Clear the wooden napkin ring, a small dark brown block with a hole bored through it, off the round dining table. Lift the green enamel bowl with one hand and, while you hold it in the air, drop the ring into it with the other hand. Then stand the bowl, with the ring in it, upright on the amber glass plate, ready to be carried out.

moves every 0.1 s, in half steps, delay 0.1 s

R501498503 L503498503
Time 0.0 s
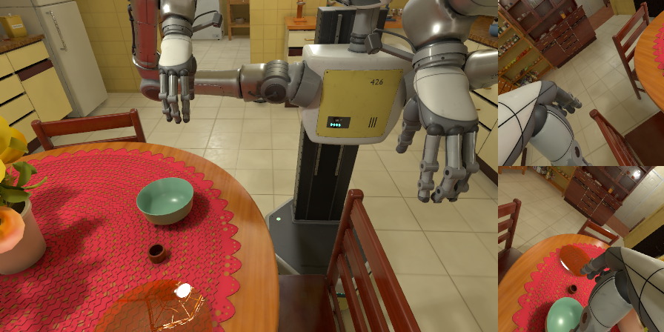C536 R462565399500600500494500400104t509490633i525612635m507613635r489613631e424574471 L561565335500600500506500600104t509510633i525388635m506387635r489387631e650525360

R498506493500504500500t501503501i500497501m500496500r500496500
R492516477500510500500t501507501i500493501m500493500r500493500
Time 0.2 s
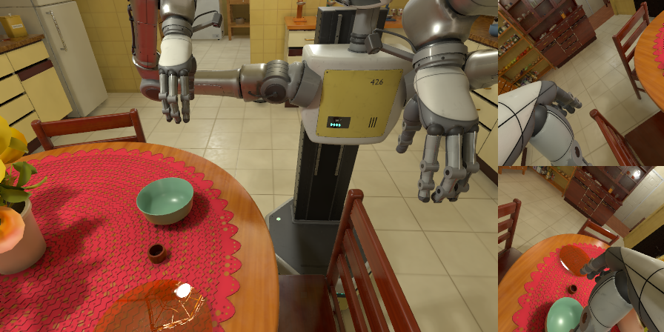C536 R462565399500600500494500400104t509490633i525612635m507613635r489613631e424574471 L561565335500600500506500600104t509510633i525388635m506387635r489387631e650525360

R483530457500518500500t502510500i500490500m500490500r500490500 L502498501
R475544438499524502500t502511500i500490499m500489500r500490500
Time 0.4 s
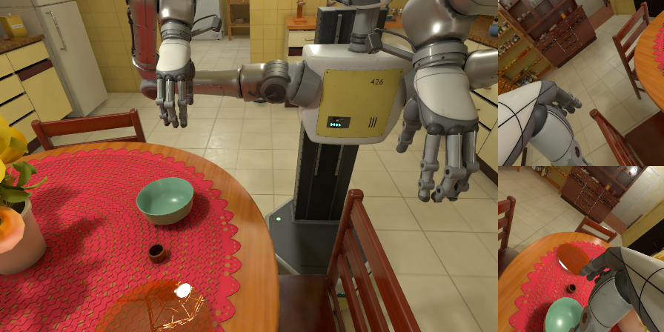C536 R460567396500600501489501401096t509495634i525606636m506607635r489608631e424574471 L561565335500600500506500600104t509510633i525388635m506387635r489387631e650525360

R470552428497528501500t502509500i500491499m500489500r500489500
R467554425497530501500t501509500i500491500m500489500r500489500
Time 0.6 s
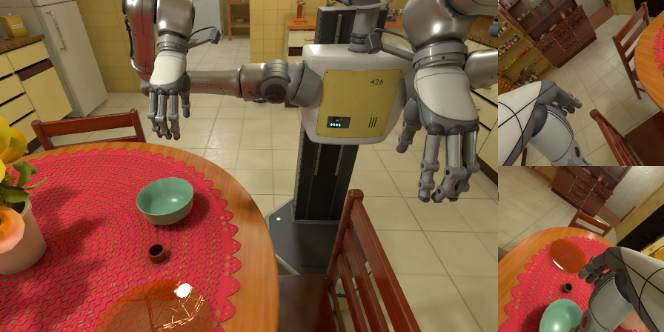C536 R457573388500600501480501402082t511502634i525600635m506600635r489601631e424573471 L561565335500600500506500600104t509510633i525388635m506387635r489387631e650525360

R467554425497532501500t501504500i500494500m500495500r500495500
R467554425497530501500t501503500i500495500m500496500r500496500
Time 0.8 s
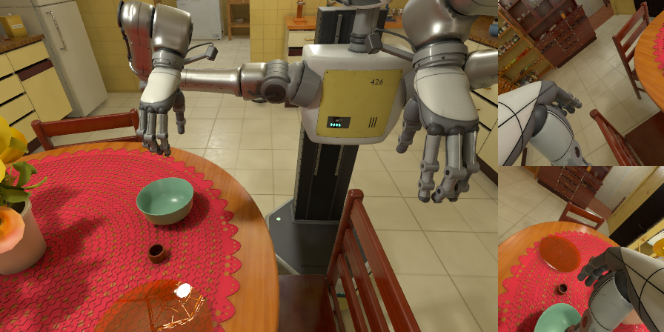C536 R453579380500600501469501405071t511507634i525594635m506594635r489594631e424571470 L561565335500600500506500600104t509510633i525388635m506387635r489387631e650525360

R469554425497530501500t500499500i500499500m500499500
R469554425497532501500t500505500i500497500m500498500e505432472
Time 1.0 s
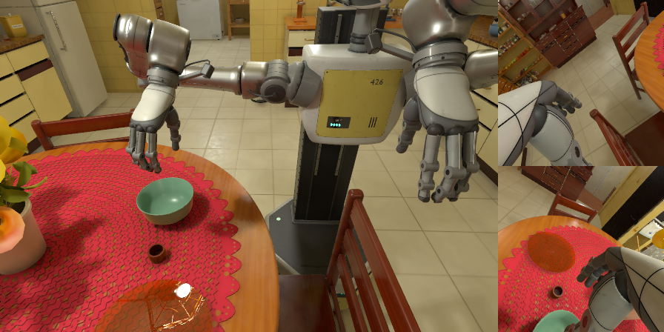C536 R450585372500600501459501409068t512508634i525592635m506592635r489593631e424566468 L561565335500600500506500600104t509510633i525388635m506387635r489387631e650525360

R470556428495530502500t500501500i500499500e511416466
R473564431495530502500e520402456
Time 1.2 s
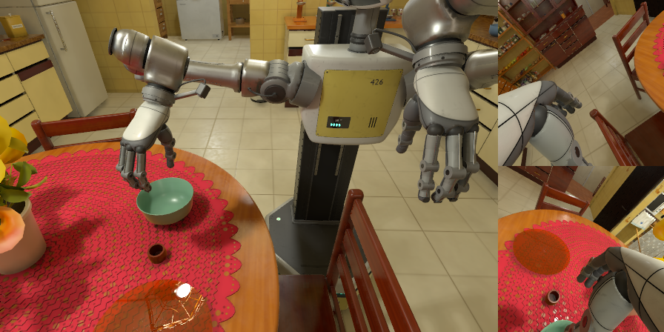C536 R447591364500600501449501414065t512510634i525591635m506592635r489592631e425559465 L561565335500600500506500600104t509510633i525388635m506387635r489387631e650525360

R477574444497528501500t500501500
R479580455497526501500
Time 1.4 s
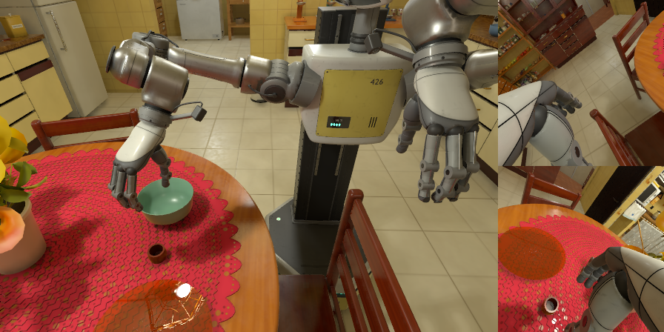C536 R444598357500600501440500420065t512510634i525590635m506591635r489592631e427549460 L561565335500600500506500600104t509510633i525388635m506387635r489387631e650525360

R486578471496522500500
R493566484496516500500e538436437
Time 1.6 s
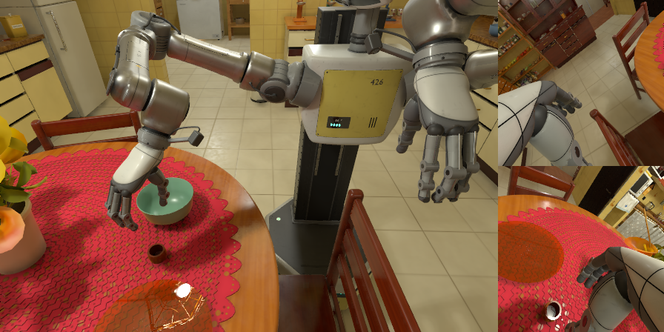C536 R441607353499600501433500426064t512511634i525590635m506591635r489592631e431536454 L561565335500600500506500600104t509510633i525388635m506387635r489387631e650525360

R498552493497510501500e526466450
R501538498497508501500
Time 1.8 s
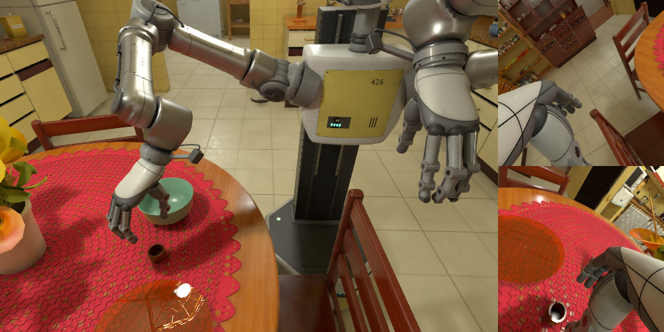C536 R441614351499600500429500429063t512511634i525590635m506591635r489592631e435529448 L561565335500600500506500600104t509510633i525388635m506387635r489387631e650525360

R502524501
R501512503
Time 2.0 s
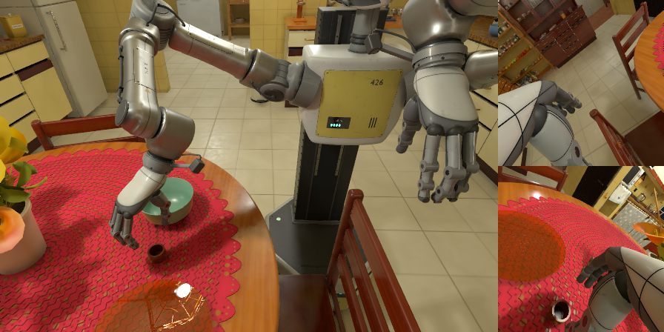C536 R441618351499600500427499431063t512511634i525590635m506591635r489592631e437527444 L561565335500600500506500600104t509510633i525388635m506387635r489387631e650525360

R503504503500500500500
hold
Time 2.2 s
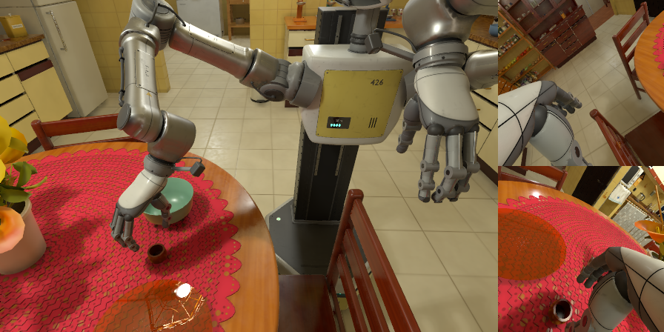C536 R440619351499600499427499431063t512511634i525590635m506591635r489592631e437527443 L561565335500600500506500600104t509510633i525388635m506387635r489387631e650525360

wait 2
R501498503
hold
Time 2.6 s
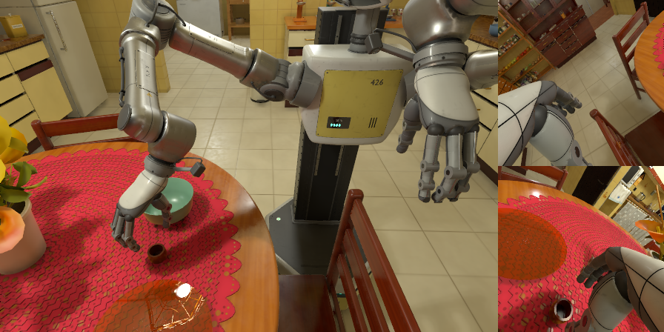C536 R441620351499600500427499431063t512511634i525590635m506591635r489592631e438527442 L561565335500600500506500600104t509510633i525388635m506387635r489387631e650525360

R503496503
hold
hold
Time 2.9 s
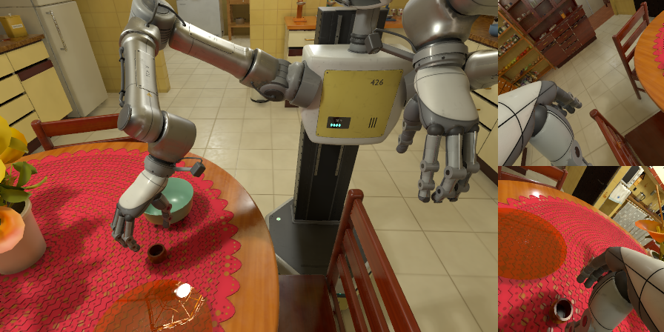C536 R441619351499600500427499431063t512511634i525590635m506591635r489592631e438527442 L561565335500600500506500600104t509510633i525388635m506387635r489387631e650525360

R501498503i500499500 L501500503
R501512503t501503500i500496500m500496500r500496500 L497502501505498504500t501496501i500504501m500504500r500504500
R501530503t501504500i500495500m500495500r500495500 L494504500512494507500t501493501i500507501m500507500r500507500
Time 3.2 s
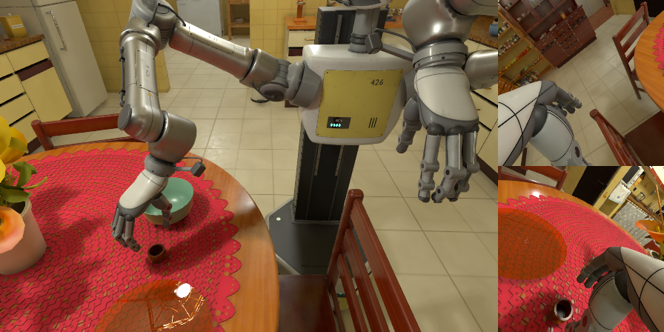C536 R441619351499600499427499431063t512511634i525590635m506591635r489592631e438527442 L561565335500600500506500600104t509510633i525388635m506387635r489387631e650525360

R501544503500502500500t501505500i500495500m500495500r500495500 L489506496522492511500t502490500i500510500m500510500r500510500
R500550500t501504500i500495500m500495500r500495500 L483508493526490515500t502490500i500510500m500511500r500511500
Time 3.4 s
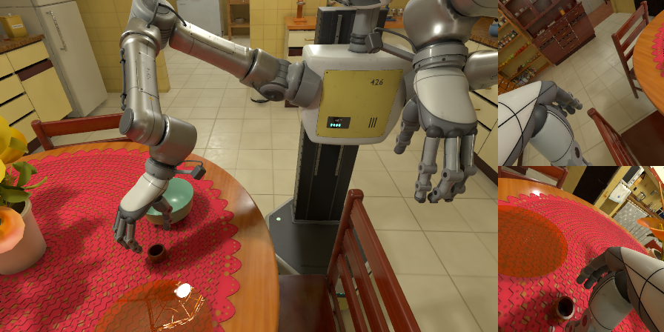C536 R441623351499600500427499431058t512513634i525587635m506588635r489589631e438526440 L560565335498600504504496600098t509506634i525392636m506391635r489391631e649526359

R500546500t501504500i500495500m500495500r500495500 L481510494530488516500t502490500i500510500m500511500r500511500
R502534501t501504500i500495500m500495500r500495500 L480510496530488516500t502490500i500510500m500511500r500511500
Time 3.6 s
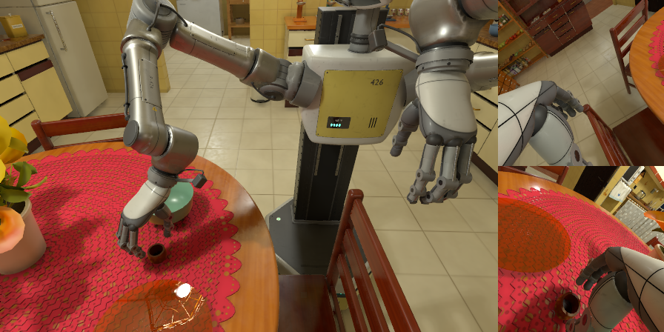C536 R441628351499600500427499432053t513516634i525584635m506585635r489586631e440525436 L558566335492599514501486599085t510499634i525399636m506398635r489397631e648529358

R501522503t501504500i500495500m500495500r500495500 L482510497530488516500t502490500i500510500m500511500r500511500
R501514503t501504500i500495500m500495500r500495500 L482510497530488516500t501496500i500508500m500505500r500505500
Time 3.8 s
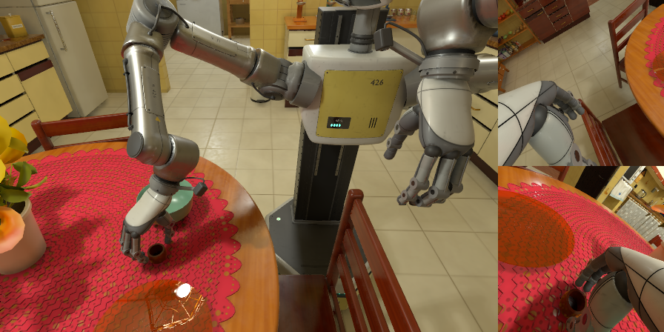C536 R441633351499600500427499432047t513518634i525581635m506582635r489583631e441525432 L555568334486596525498475597072t511493634i525405636m506405635r489405631e647532356

R501506503t501504500i500496500m500495500r500495500 L483512495528488516500t501497500i500503500m500505500r500505500
Rt501504500i500496500m500495500r500495500 L483512495528490516500t499500500m500501500
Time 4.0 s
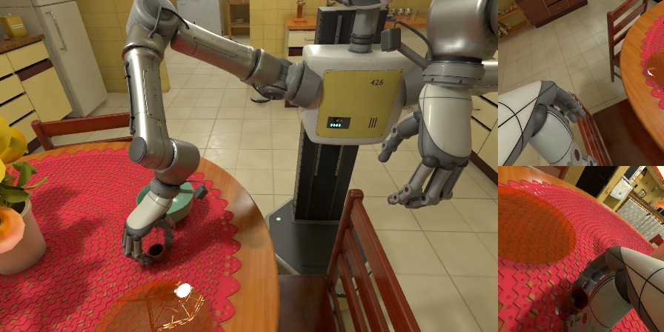C536 R440635351500600500427499432042t514521634i525578635m506579635r489579631e442526431 L553569334479591535495464593061t512488634i525411636m506411635r489410631e645536355

Rt501504500i500495500m500495500r500495500 L482512497530490516500t500490499i500504499m500503499r500502500
Rt500499500i500498500m500495500r500495500 L482512497530488516500t500499500i500501500m500501500
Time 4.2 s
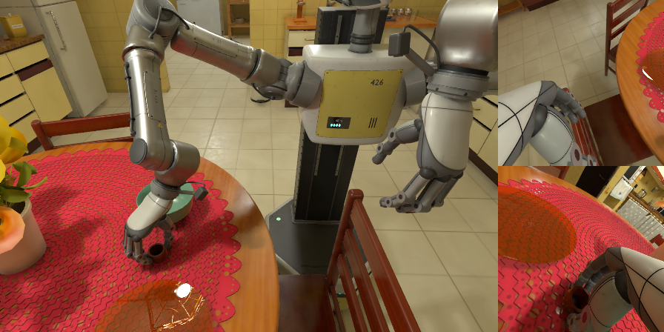C536 R440635351500600499427499432037t514523634i525576635m506576635r489576631e442526431 L550570334473586543494454588060t512488634i525412636m506412635r489412631e644540354

Rt500501500m500499500r500495500 L482514497528488516500t500498500i500501500
Rt501507499i500498499 L482514497528488516500t500502500
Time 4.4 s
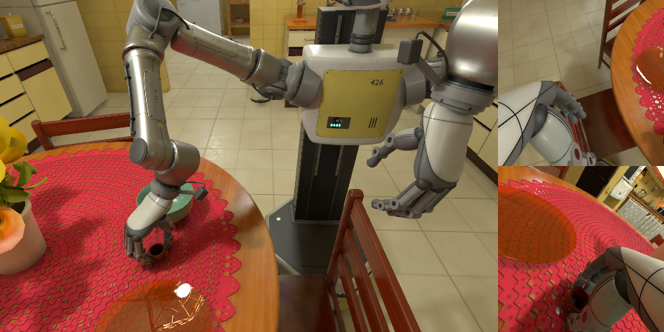C536 R440635351499600499427499432036t514522634i525574636m506574636r489573631e442526431 L548571334466579551493443582053t513483634i525414635m506413635r489413631e643544352

Rt501512498i500496499m500499499 L482512497530488516500
R501494503t501513498i499495499m500497499 L481514499530488516500
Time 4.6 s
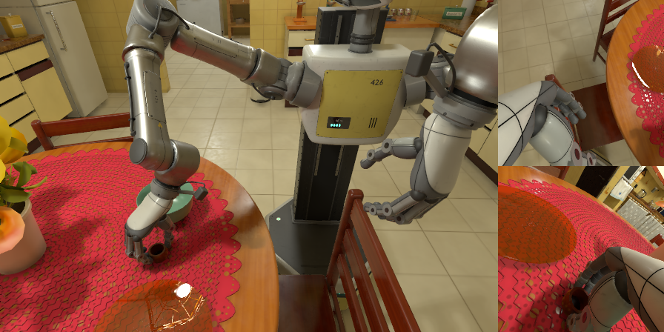C536 R440635351499600499427499432036t514522634i525574635m506574636r489570631e442526431 L545572333459571558493435575055t513485634i525413636m506413635r489413631e642548351

R501478503t501511498i499494499m500496498 L481514499530488516500
R503456503t501511498i499492498m500495498r500498500 L483514500528490516500
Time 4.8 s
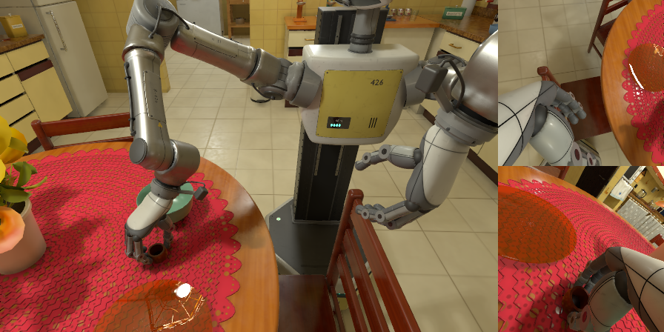C536 R440635351499600499427499432034t514525634i525575635m506574636r489570631e442526431 L543573333453561563494426567056t513485634i525413636m506413635r489413631e641553350

R503436503t501511498 L485512500525490514500
R501426503t501511498m500495499e482504545 L489508500520492510500
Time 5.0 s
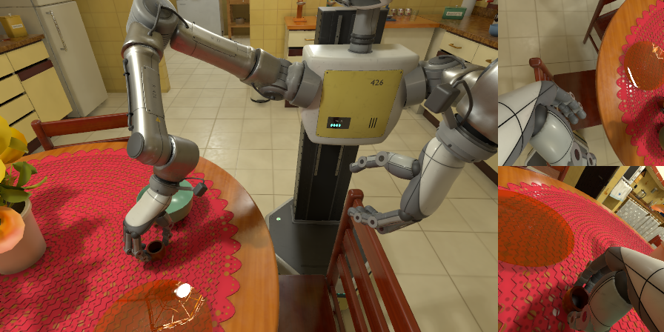C536 R440631351499600499427499432034t514525634i525575635m506574635r489569631e441525434 L540575333447551568496419559056t513485634i525413636m506413635r489413631e640558350

R501430503t501511498 L493506502514494508500
R501446503t501511498i499493499 L495504502510496506500
